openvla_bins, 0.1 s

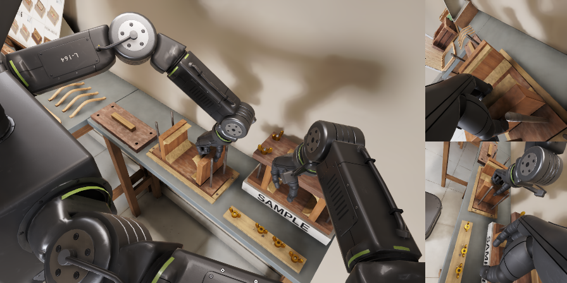R 156 108 612, 7 84 54, -38 -48 79, 21, tips 13 16 104, 13 63 105, 5 37 63, -8 34 56, -17 33 50. L -3 45 836, 2 79 62, 79 36 -49, 16, tips 11 -23 104, 20 -52 104, 5 -52 105, -8 -36 47, -18 -35 43. Base. Camera 761, 3 -67 -74

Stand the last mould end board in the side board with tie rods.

128 128 128 128 128 128 67 128 128 128 128 128 128 128 128 128 128 128 128 128 128 128 128 130 129 128 128 128 4 128 128 128 128 128 128 128 128 128 128 128 128 128 128 128 128 128 128
